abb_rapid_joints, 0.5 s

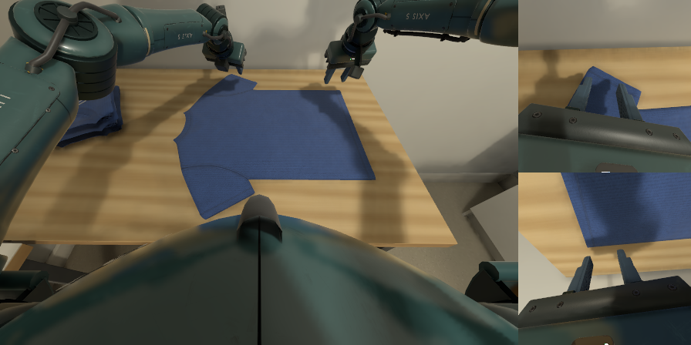R joints 107 24 -125 58 -74 54 23, 692 -235 59, 42 0 -91, -11 99 -6, 42. L joints 98 3 -125 36 -75 41 21, 760 88 54, 63 -10 -77, -25 -97 -8, 42. Torso joints 244. Base. Head 0 54. Camera 102 0 382, 58 0 -81, 0 -100 0
T_ROB_R: MoveAbsJ [106.7,24.3,-125.2,57.6,-74.4,53.8,23.3], vmax, fine, tool0;
T_ROB_R: g_MoveTo 41.9;
T_ROB_L: MoveAbsJ [97.9,2.9,-124.9,36.3,-74.7,40.6,20.8], vmax, fine, tool0;
T_ROB_L: g_MoveTo 41.9;
Set_torso [244.2];
Set_base [0.0,0.0,0.0];
Set_head [0.1,54.4];

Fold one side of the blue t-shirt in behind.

T_ROB_R: MoveAbsJ [104.0,22.8,-125.1,53.7,-74.1,51.5,28.7], vmax, fine, tool0;
T_ROB_L: MoveAbsJ [93.8,0.3,-123.8,28.6,-73.6,38.8,23.4], vmax, fine, tool0;
Set_base [-0.1,0.0,0.0];
